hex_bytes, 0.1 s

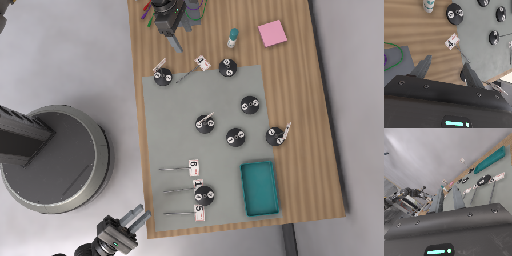R -134 927 -88, 74 -15 65, 60 57 -56, 22. L -28 962 431, 35 86 -38, -32 -27 -91, 76. Camera 1037, 0 99 15, 100 0 0

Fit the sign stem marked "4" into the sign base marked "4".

800800800800800800CD18178178188517AE7534E4
